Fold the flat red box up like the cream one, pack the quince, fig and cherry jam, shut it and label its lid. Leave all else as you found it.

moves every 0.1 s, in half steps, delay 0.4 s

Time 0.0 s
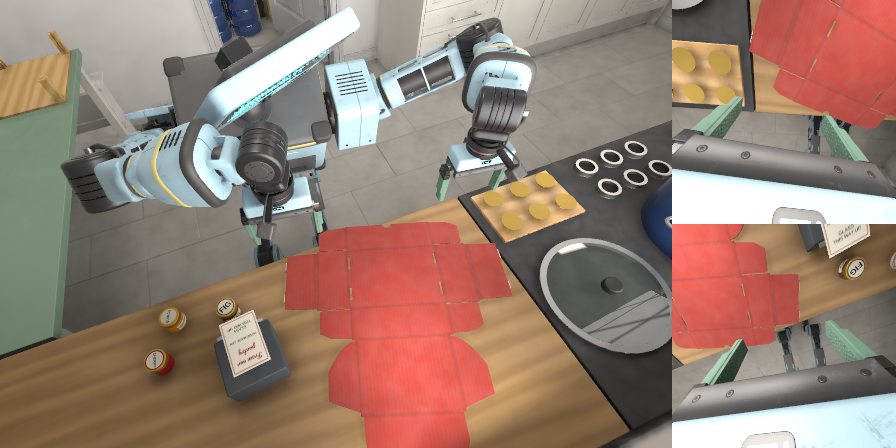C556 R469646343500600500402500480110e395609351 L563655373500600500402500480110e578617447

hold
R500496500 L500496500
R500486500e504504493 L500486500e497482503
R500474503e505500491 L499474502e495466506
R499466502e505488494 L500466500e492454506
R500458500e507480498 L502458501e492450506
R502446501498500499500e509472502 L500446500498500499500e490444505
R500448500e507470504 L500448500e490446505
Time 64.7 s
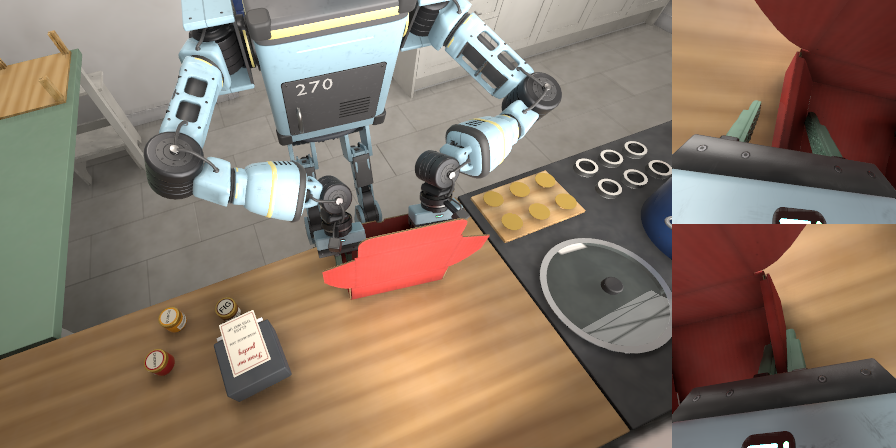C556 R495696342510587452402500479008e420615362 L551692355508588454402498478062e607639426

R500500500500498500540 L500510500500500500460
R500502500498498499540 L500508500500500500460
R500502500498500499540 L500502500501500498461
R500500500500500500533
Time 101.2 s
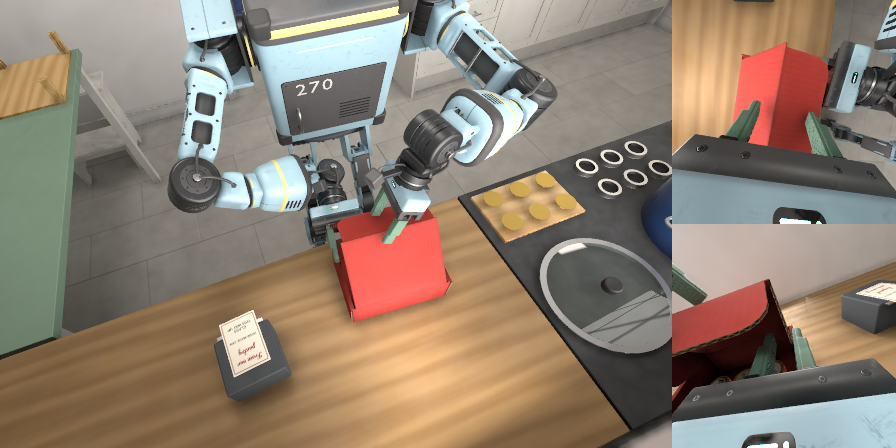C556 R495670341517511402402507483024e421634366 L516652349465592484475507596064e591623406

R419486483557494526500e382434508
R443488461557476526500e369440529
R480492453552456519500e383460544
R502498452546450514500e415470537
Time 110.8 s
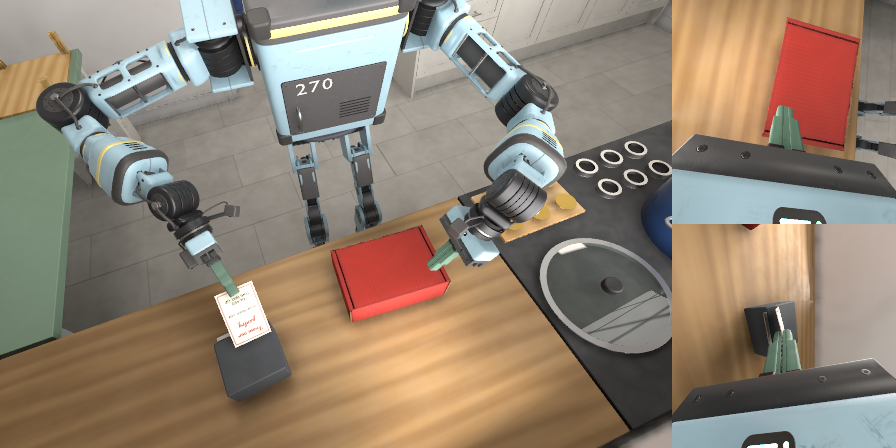C556 R442662321547557432533418454000e356614403 L542668334448584484471500596000e598632414

R614498546487506491500
R615502541488504492500
R616502537487502494500e618562441
R614504533487500494500e621554452
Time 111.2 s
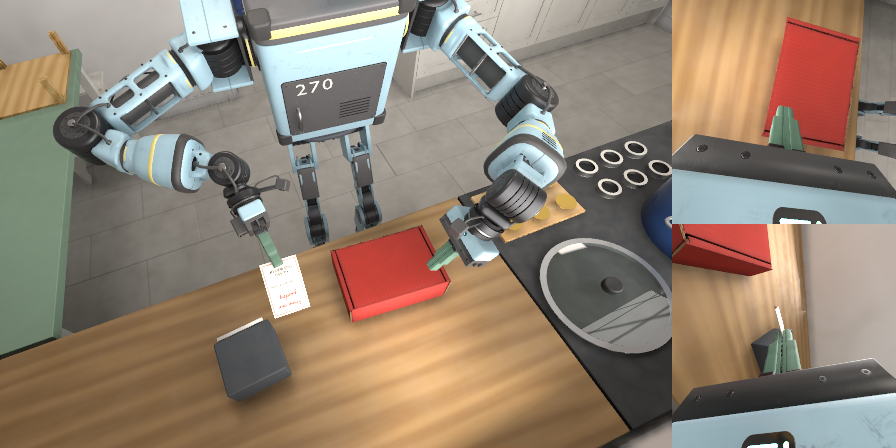C556 R465659334543549424524413458000e364621392 L542668334448584484471500596000e598632414

R611504530490500494500e620548466
R602506525494500498500e613538476
R589506519e598526485
R573506513e577518490
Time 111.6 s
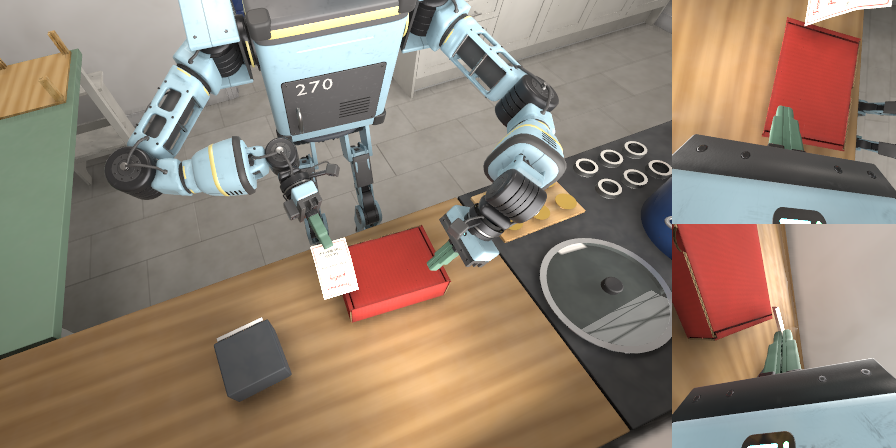C556 R490659343543539418518408466000e387635378 L542668334448584484471500596000e598632414

R556502509498498499500e556510496
R529500504
R509502502500500500500
hold
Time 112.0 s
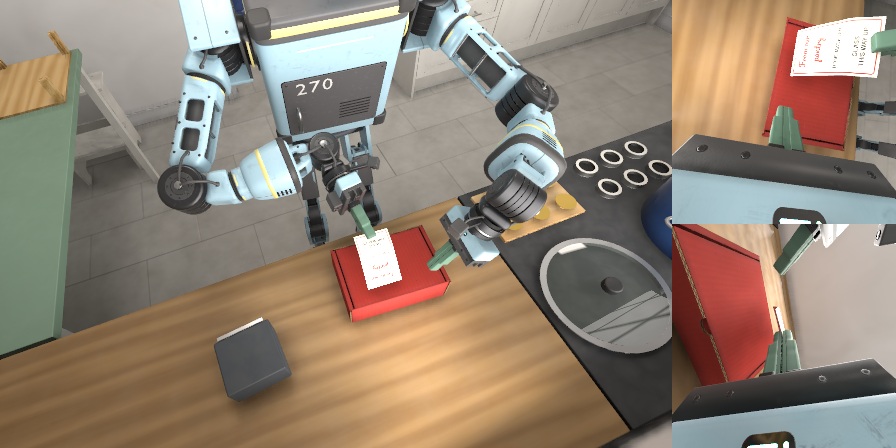C556 R512661348544535417516406469000e412644372 L542668334448584484471500596000e598632414

hold
R498510499
R498520499
R500528500
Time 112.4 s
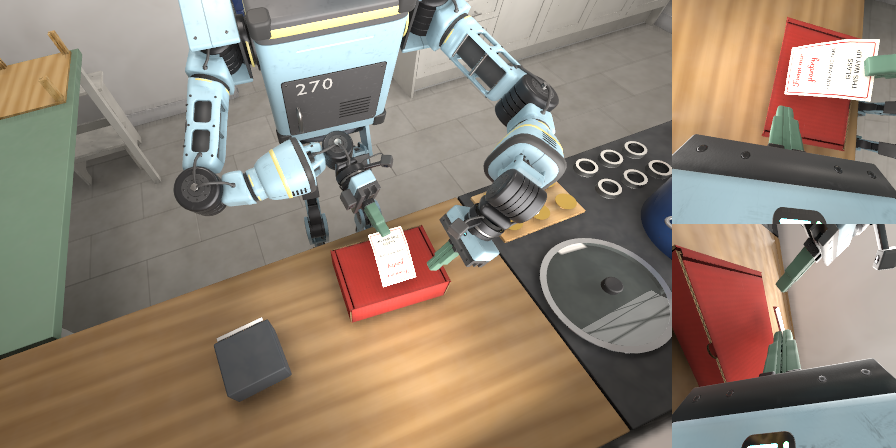C556 R517661349544534417516406470000e420645372 L542668334448584484471500596000e598632414

R500532503498502499500 L498502499
R499534507497502497500 L486506498
R496534510497500497500 L470510498
R496534510496500499500 L456514496500502500500
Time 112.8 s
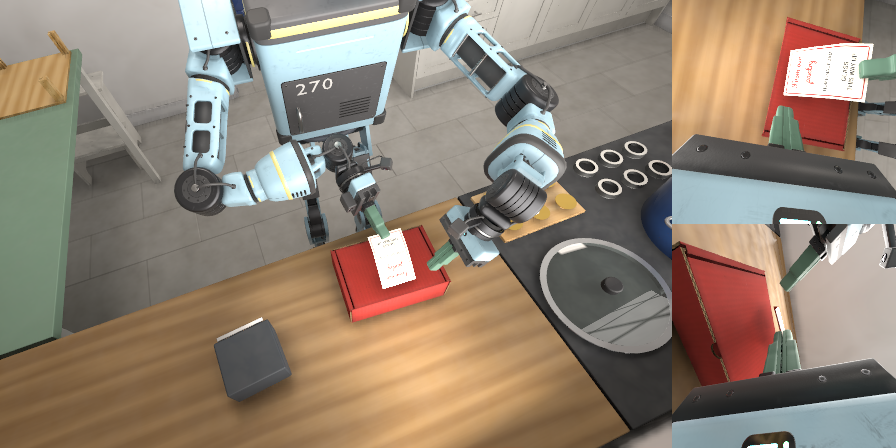C556 R517664349544534417516406470000e420646372 L542668334448584484471500596000e598632414

R496532510496500499500 L447518494
R498528511497500497500e499512507 L443520496e469502481
R496522507 L447522497498502499500
R499512504 L463526497
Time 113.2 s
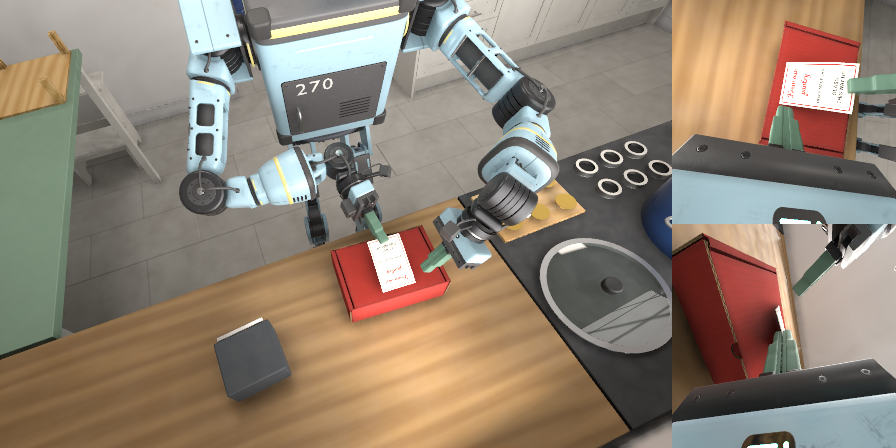C556 R517671351544532416515405472000e419651375 L538669334448584484471500596000e597632413

L480532499
L491528498
L496522499
L499512502
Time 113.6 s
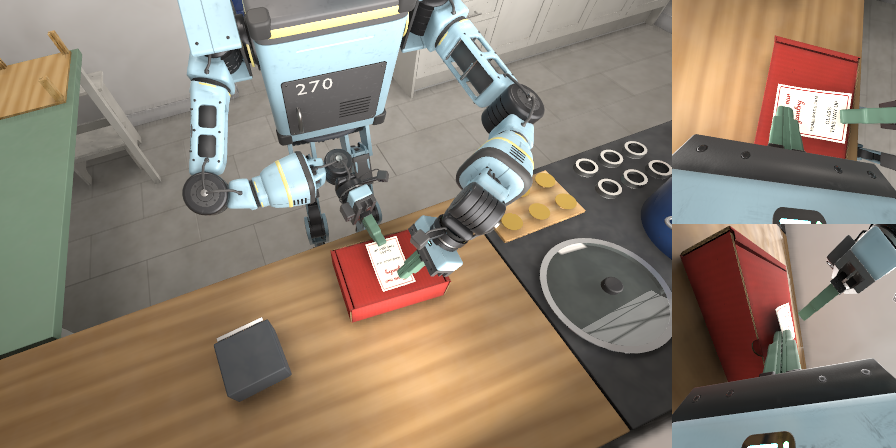C556 R516676353544529415513404474000e419653377 L526674333448584485473501596000e590634409

L499512502
L499512502503500500500
hold
hold
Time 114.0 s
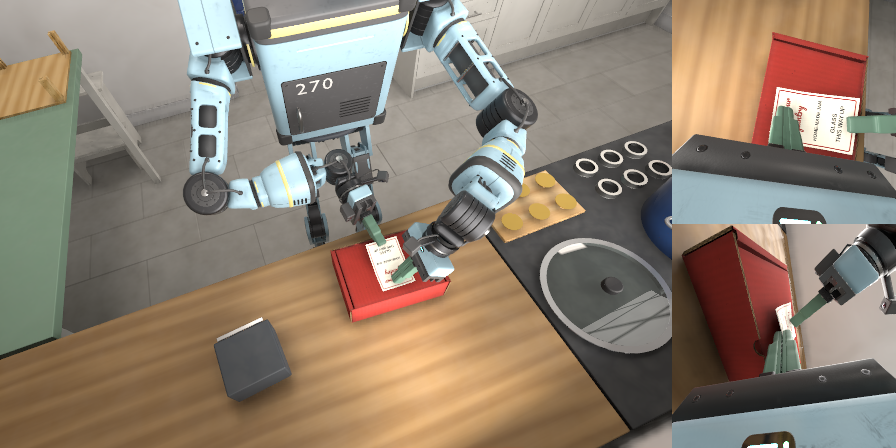C556 R516677353544529415513404474000e419654377 L524678332448584484473501596000e588636409

R500500500499498502514
hold
hold
hold
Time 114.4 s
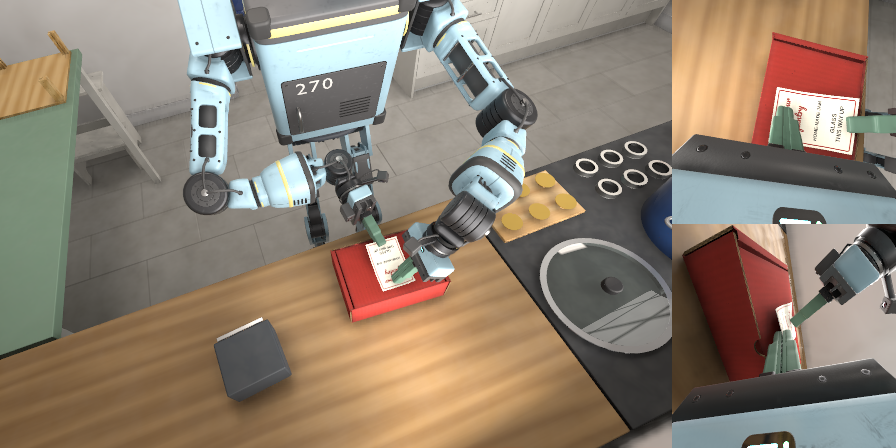C556 R516677353544529415513404474000e419654377 L524678332447584485473501596000e588636409

R499498502
R494496516504500501500
R487492531509500502500 L499508502
R467480532515498507500 L499496502
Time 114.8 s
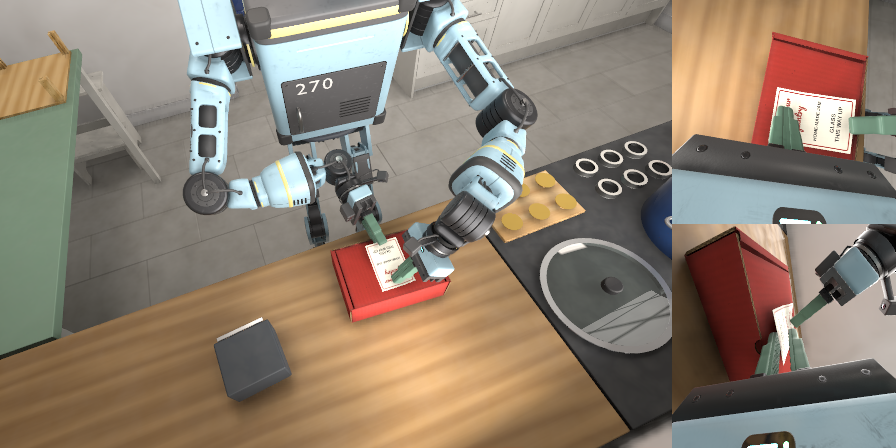C556 R516677353545529415514404474014e419654377 L524678332447584485473501596000e588636409

R448468524522496514500 L496484510
R426464497527494515500e428446482 L487484539
R412468474527494515500e403428487 L483496565
R404478461527496515500e392426502 L488516550
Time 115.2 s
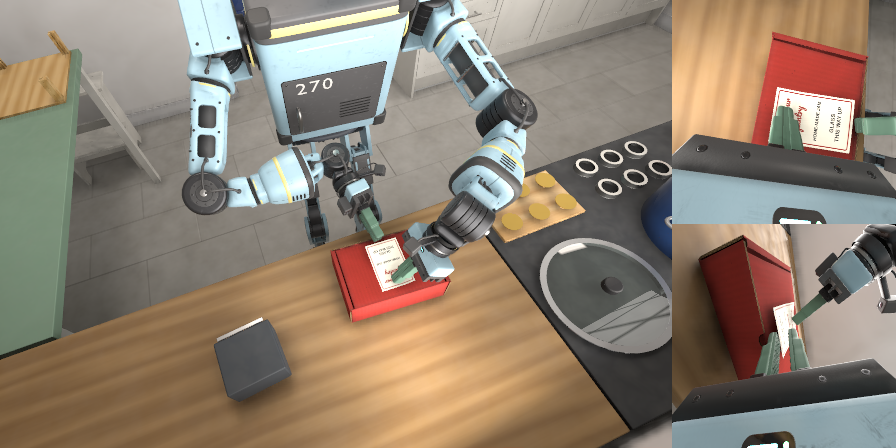C556 R514675358544534417516406470014e418654377 L524678332448584485473500596000e588636409

R405486457525498514500e398430514 L496522517
R416492459519500511500e415442519 L497522503
R438494468515500507500
R466498481509500505500
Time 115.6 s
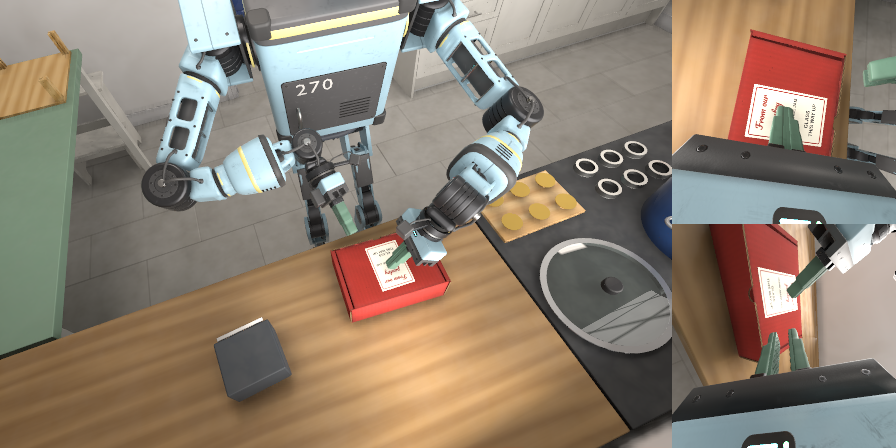C556 R497668356543554427528416454014e403644374 L521677342448584485473501596000e592637412

R488500492 L500508500
L499496502
L498484509
L490484536
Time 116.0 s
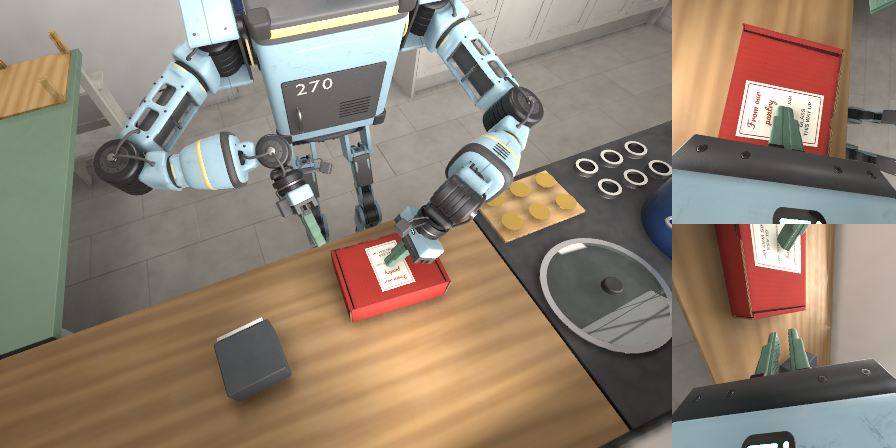C556 R481666348538566436534425443014e384631378 L521679343448584485473501596000e593639414

L484496561
L488516548e520508520
L496524517
L499518502
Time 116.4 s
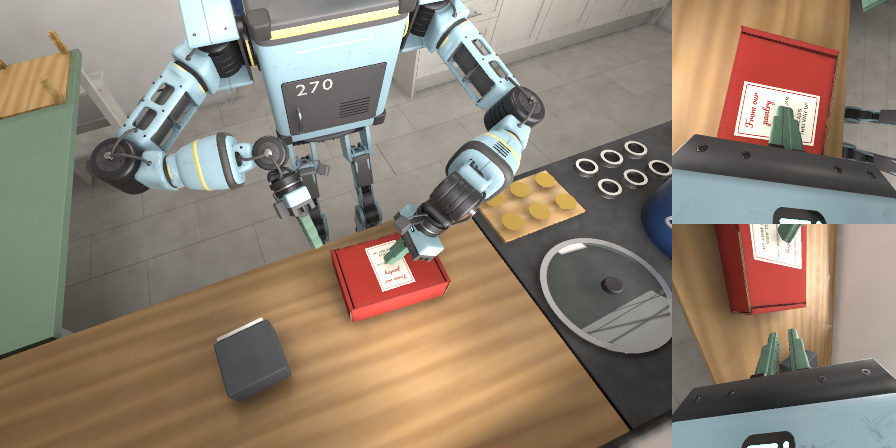C556 R480666347538567436534426443014e383630379 L521677344448584485473500596000e594638414

hold
hold
L500506500
L500492500
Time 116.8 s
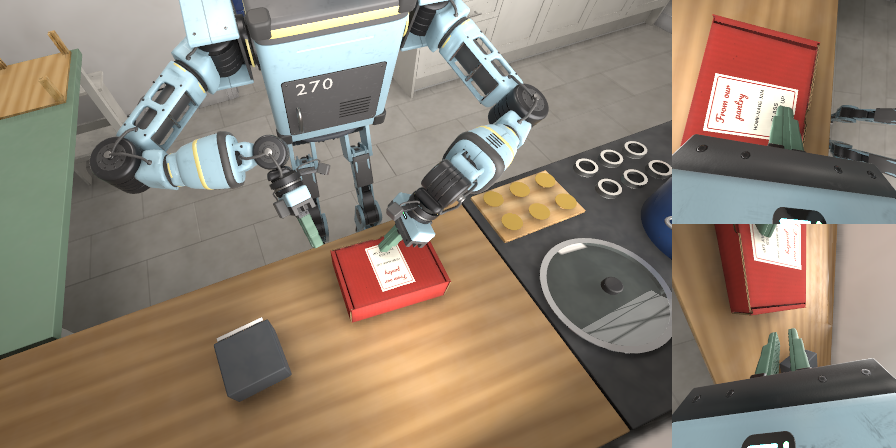C556 R481666348538567436534425443014e383630379 L518679352448584485473501596000e598640418

L503474500
L522454496
L538452496
L530470496
L511490499
hold
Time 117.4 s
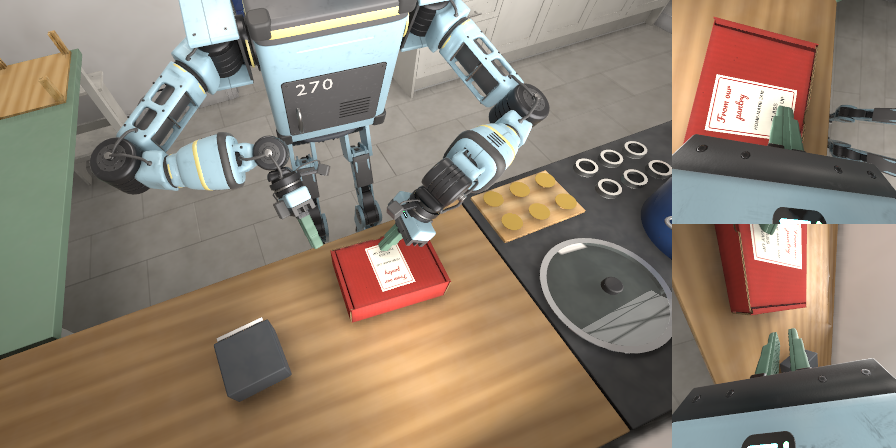C556 R481666347538567436534426443014e383630378 L519677352448584485473500596000e598639417

hold
R488480484515492510540 L513496501501496498540
R475458471530486521540 L527488502501492498540
R471444467533484523540e494442489 L531484503500490497540
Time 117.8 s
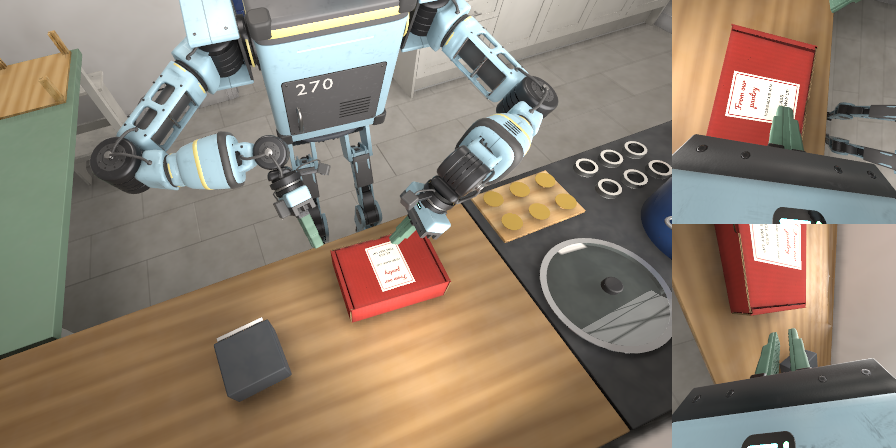C556 R481666348538567436534426443014e383630379 L524670352448584485473500596000e601636418

R477456475527486518534e501470493 L544482507501486496540
R489478488515492507500 L570468508504480493538
L591458511505474491500
L597456513505472491500
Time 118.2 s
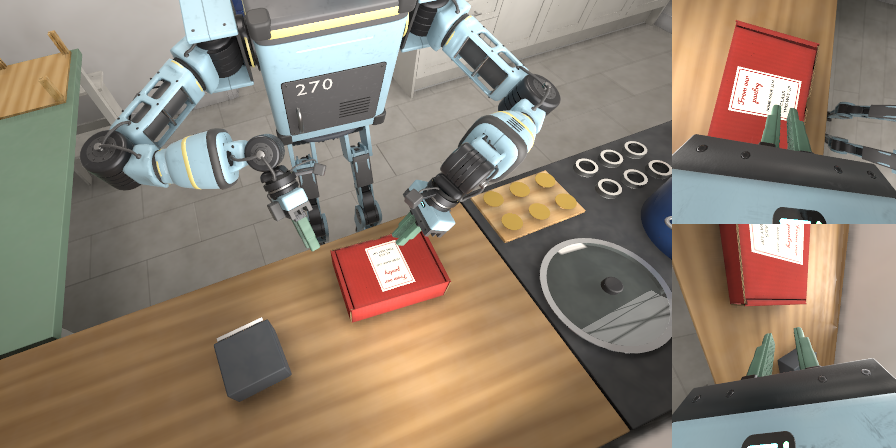C556 R478662344535576445543435437035e382623377 L527668352449584484470500595018e603635419

R500500500500500500500 L589458511504474493500
L573466508504480493500e532468530
L551478505504486495500
L523490504
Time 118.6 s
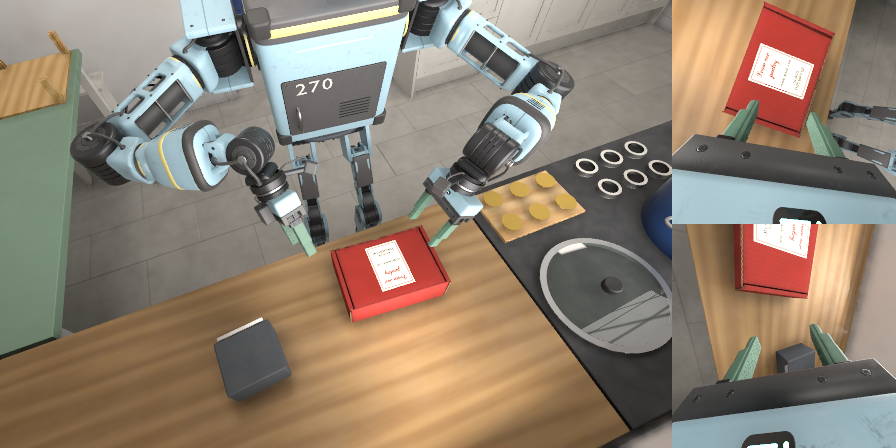C556 R475656341532585458552447433069e382619376 L542662354456587479456500590070e611630426

L504498501500498500500
hold
hold
hold
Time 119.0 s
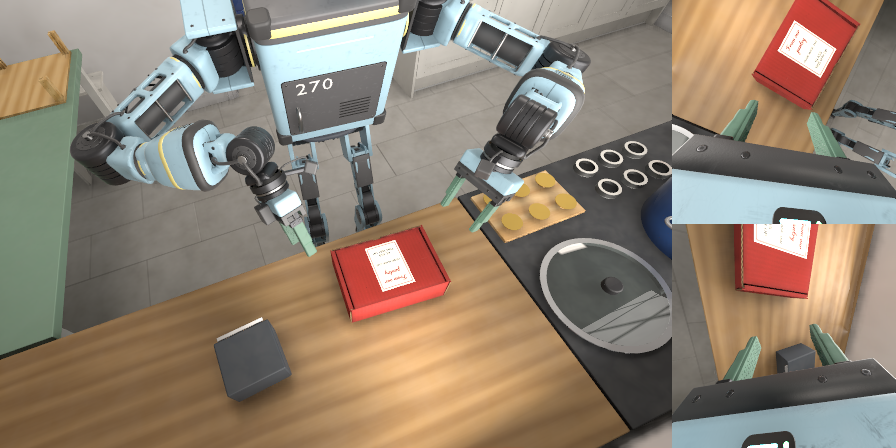C556 R475656341533585458552447433069e382619376 L558654356464590475442500582070e618624433

hold
hold
hold
hold
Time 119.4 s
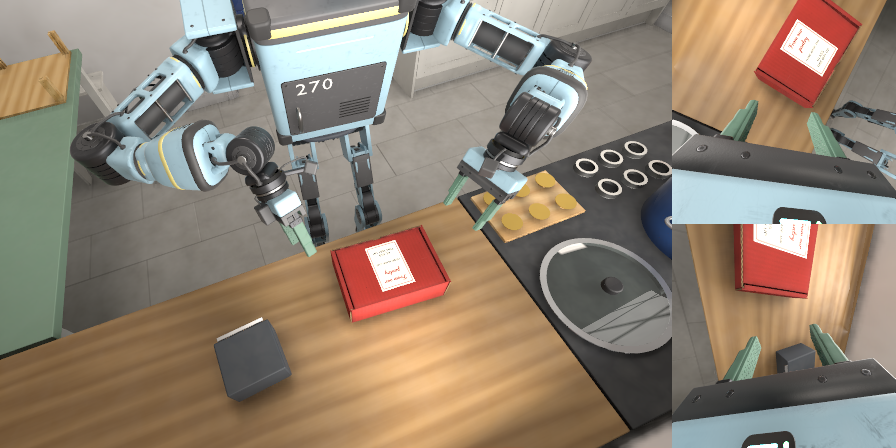C556 R475656341532585458552447433069e382619376 L558654357464590474441500581070e618623433

hold
hold
hold
hold
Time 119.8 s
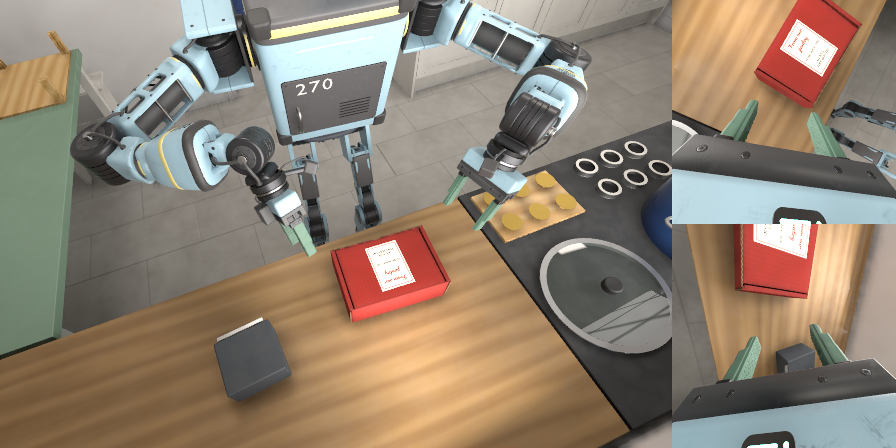C556 R475656341532585458552447433069e382619376 L558654357464590474442500581070e618623433

done
